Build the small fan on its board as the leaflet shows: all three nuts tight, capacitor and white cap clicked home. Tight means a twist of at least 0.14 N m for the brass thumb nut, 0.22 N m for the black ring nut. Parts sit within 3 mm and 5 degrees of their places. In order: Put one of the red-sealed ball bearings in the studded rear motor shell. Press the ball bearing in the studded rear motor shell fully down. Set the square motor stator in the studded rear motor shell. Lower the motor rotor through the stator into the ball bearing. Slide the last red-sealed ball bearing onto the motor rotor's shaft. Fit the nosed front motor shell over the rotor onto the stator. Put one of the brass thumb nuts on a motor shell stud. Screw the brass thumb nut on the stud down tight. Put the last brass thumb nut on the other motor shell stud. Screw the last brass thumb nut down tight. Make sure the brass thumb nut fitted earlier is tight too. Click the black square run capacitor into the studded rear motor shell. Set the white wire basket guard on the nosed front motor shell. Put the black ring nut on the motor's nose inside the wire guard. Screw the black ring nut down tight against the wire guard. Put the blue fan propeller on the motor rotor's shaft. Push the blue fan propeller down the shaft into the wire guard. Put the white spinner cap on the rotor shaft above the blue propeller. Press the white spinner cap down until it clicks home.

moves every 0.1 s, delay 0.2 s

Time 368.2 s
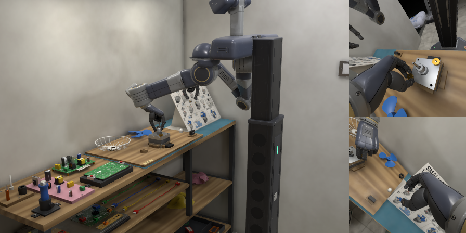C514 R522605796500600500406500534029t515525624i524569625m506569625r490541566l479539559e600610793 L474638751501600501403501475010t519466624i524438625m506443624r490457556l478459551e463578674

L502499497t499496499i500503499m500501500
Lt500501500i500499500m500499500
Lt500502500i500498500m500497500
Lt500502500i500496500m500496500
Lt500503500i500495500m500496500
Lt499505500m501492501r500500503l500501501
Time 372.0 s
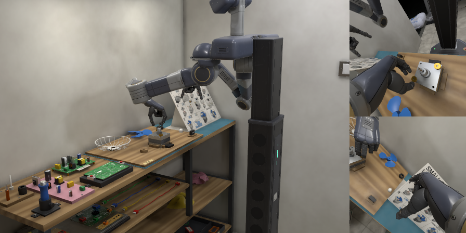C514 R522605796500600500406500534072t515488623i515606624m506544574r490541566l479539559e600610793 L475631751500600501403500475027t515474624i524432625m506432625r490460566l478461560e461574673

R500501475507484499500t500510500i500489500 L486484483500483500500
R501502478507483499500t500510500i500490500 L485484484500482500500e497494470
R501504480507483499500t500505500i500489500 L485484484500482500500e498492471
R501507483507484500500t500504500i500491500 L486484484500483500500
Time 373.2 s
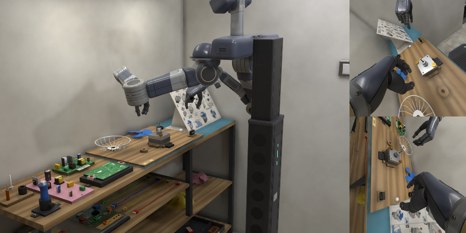C514 R522616777485595529407497464028t515516625i515575625m506544574r490541565l479539559e612615778 L455611731500600500448500415027t515474624i524432625m506432625r490460566l478461560e461567637

R503523499506484504500e534472513 L492492479500483500500
R503523499506484504500e529470517 L494494477500482500500
R502523500506483505500e522468520 L496496476500482500500
R502523500506483505500e516468524 L497498474500483500500
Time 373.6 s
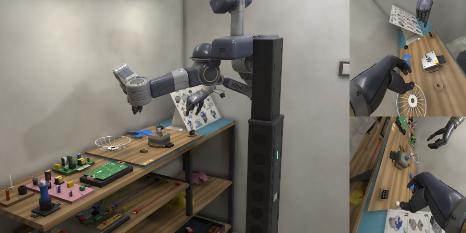C514 R522627776470590533421496439031t515515625i515578625m506543574r490540566l479539560e630604780 L450606721499600501476500403027t515474624i524432625m506432625r490460566l478461560e467565622

R502523500506484504500e509468527 L497499473500483500500e517494473
R502521500506486504500e502469529 L498500473500483500500
R502517500505488504500e497471527 L498500473500483500500
R501509500503493502500e496483517 L498499473500483500500
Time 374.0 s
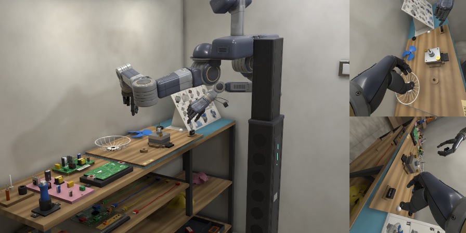C514 R522636776458585532437498423031t515515625i515579625m506543574r490540566l479539560e635593788 L448605710499600501499501400027t515474624i524432625m506432625r490460566l478461560e473563612

R501502500 L498499473500482500500
R501500499 L499500473500482500500
L499500473500483500500
L498500473499483500500
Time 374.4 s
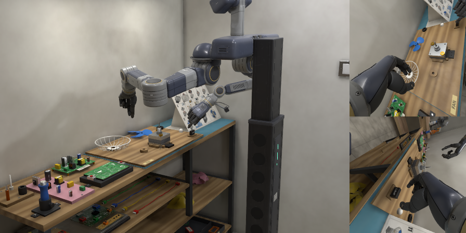C514 R522641777452582531446500416031t515515625i515579625m506543574r490540566l479539560e634585796 L447605699499600501526501404027t515474624i524432625m506432625r490460566l478461560e483562602

L498499473499483500500e522493484
L498499473500483500500e523492485
L498499474500483500500
L499500476500485500500
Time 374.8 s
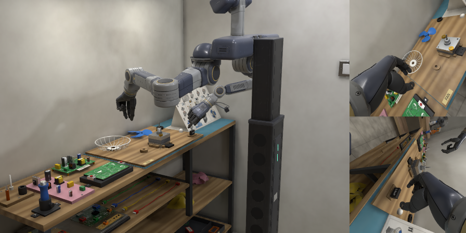C514 R522641776452582531446500416031t515515625i515579625m506543574r490540566l479539560e634585796 L446605685499600500554501416027t515474624i524432625m506432625r490460566l478461560e496559592

L499500481500488500500
L500500489500493500500
hold
hold
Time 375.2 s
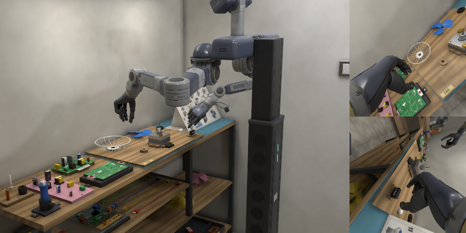C514 R522641776452582531446500416031t515515625i515579625m506543574r490540566l479539560e634585796 L445605676499600501571501429027t515474624i524432625m506432625r490460566l478461560e503559589

hold
L501499500
hold
R502499500 L501498500
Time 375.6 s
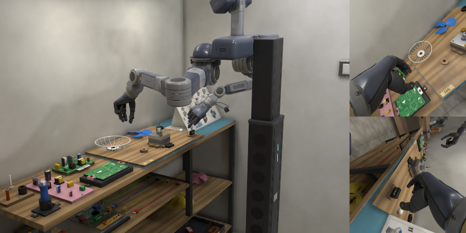C514 R522641776452582531446500416031t515515625i515579625m506543574r490540566l479539560e634585796 L445605676499600500571501430027t515474624i524432625m506432625r490460566l478461560e503559589

hold
hold
hold
hold
hold
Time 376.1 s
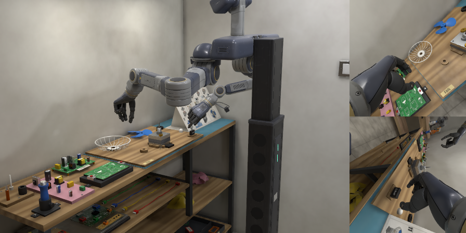C514 R522641776452582531446500416031t515515625i515579625m506543574r490540566l479539560e634585796 L445605676499600500571501429027t515474624i524432625m506432625r490460566l478461560e503559589

hold
R501507500500499500500e497494507
R501513500e493489513
R501514500500499501500
R501513500
R501512500
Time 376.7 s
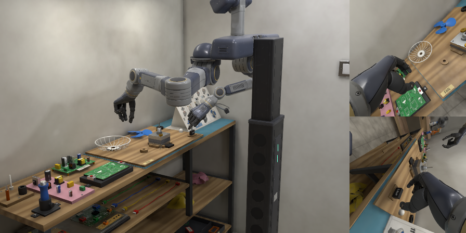C514 R522644776452582531446500416031t515515625i515579625m506543574r490540566l479539560e633583798 L445605676499600500571501429027t515474624i524432625m506432625r490460566l478461560e503559589

R501510499
R501506499
hold
R501500500 L501500500
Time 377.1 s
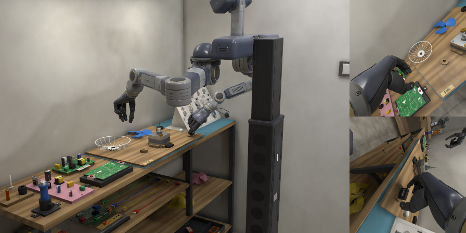C514 R522649777451582530447500415031t515515625i515579625m506543574r490540566l479539560e631583799 L445605676499600500571501429027t515474624i524432625m506432625r490460566l478461560e503559589

Rt500506500i500496500
Rt500507500i500489500
Rt500507500i500495500
Rt500506500i500494500
Rt500504499i500496499
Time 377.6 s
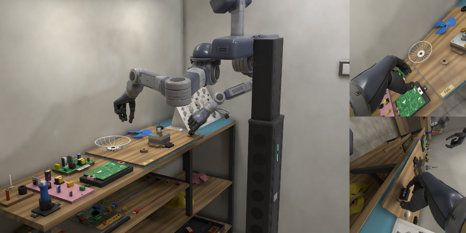C514 R522650776451582530447500415024t515519625i515574626m506543574r490540566l479539560e631583799 L445605676499600500571501429027t515474624i524432625m506432625r490460566l478461560e503559589

Rt501510497i501488497m500500498r500501498l500500498
Rt501517495i502481495m500500497r500500497
Rt502520495i503480495m500500497l501500497
Rm500500497r500500497
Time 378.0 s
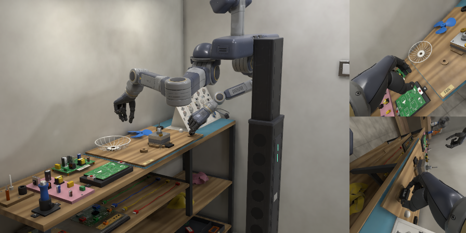C514 R522650776451582530447500415018t515523624i515569625m506543573r490540565l479539559e631583799 L445605676499600500571501429027t515474624i524432625m506432625r490460566l478461560e503559589

Rm500500497r500500497l501501497
R501499500i502481494m500500497r500500497
R501495500m500500497r500500497l500500498
R501489500m500500497r500500497l500500498
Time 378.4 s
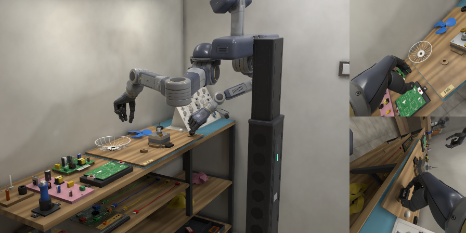C514 R522650776451582530447500415018t515524624i516569625m506544569r491540561l479540555e631583799 L445605676499600500571501429027t515474624i524432625m506432625r490460566l478461560e503559589

R501485500
R501485500m500500497r499501498l500501498
R501486500
R501488500
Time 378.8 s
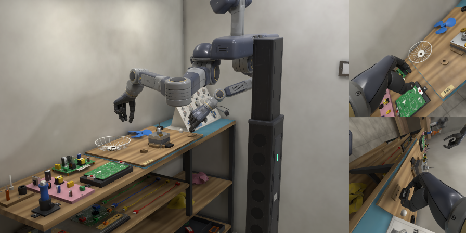C514 R522645777451582530447500415018t515523624i515569625m506544566r491540558l479540553e632582799 L445605676499600500571501429027t515474624i524432625m506432625r490460566l478461560e503559589

R500493499t501520495m500501499r500502499l500501499
hold
hold
hold
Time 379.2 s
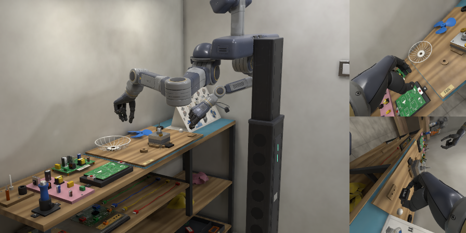C514 R522641776451582530447500415018t515523624i515569625m506544563r490542556l478542551e633580800 L445605676499600500571501429027t515474624i524432625m506432625r490460566l478461560e503559589

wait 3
R496499491
R490499482
R483500472
R478500465
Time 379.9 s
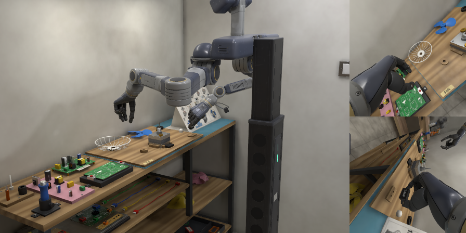C514 R520641773451582530447499415018t515523624i515569625m506545563r490542556l478542551e631585798 L445605676499600500571501429027t515474624i524432625m506432625r490460566l478461560e503559589

R475499460500501499500e470551476
R475499459e466549472
R474499458e463543470
R474499458e462538467
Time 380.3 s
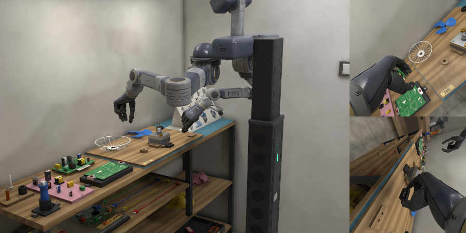C514 R511641758452582531446500416018t515523624i515569625m506545563r490542556l478542551e622601792 L445605676499600500571501429027t515474624i524432625m506432625r490460566l478461560e503559589

R475499459e464532463
R477500462e468526460
R482503468e477518465
R487506476
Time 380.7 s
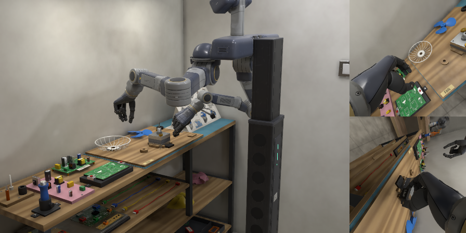C514 R499641740452582531446500416018t515523624i515569625m506545563r490542556l478542551e605618776 L445605676499600500571501429027t515474624i524432625m506432625r490460566l478461560e503559589

R491509485
R495510491
R498507496
hold
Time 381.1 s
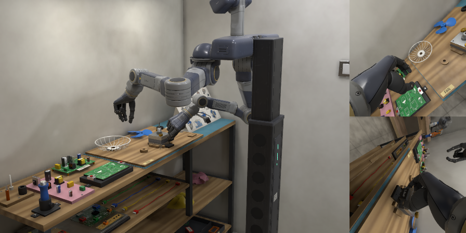C514 R493645730452582531446500416018t515523624i515569625m506545563r490542556l478542551e598624764 L445605675499600500571501429027t515474624i524432625m506432625r490460566l478461560e503559589

hold
R502499500
hold
hold
hold
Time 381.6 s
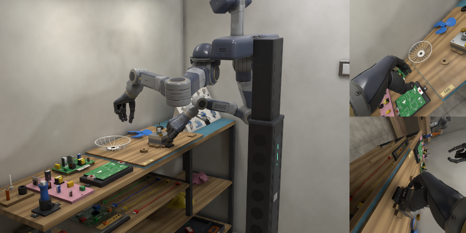C514 R492646729452582531446500416018t515523624i515569625m506545563r490542556l478542551e598624764 L445605676499600500571501429027t515474624i524432625m506432625r490460566l478461560e503559589

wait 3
R501500501
hold
hold
R502499501
hold
Rt501522494i503480494r500501500
R501502500500501500500t501523493i503479493
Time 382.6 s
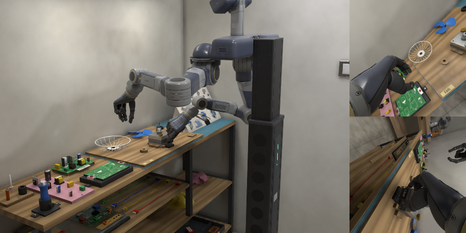C514 R493646730452582531446500416018t515523624i515569625m506545563r490542556l478542551e598624764 L445605676499600500571501429027t515474624i524432625m506432625r490460566l478461560e503559589

R502505500t502527491i504475491
R502505500t504531489i505471489
R501504501500500501500i505470488
R501503500t504531489i502469487
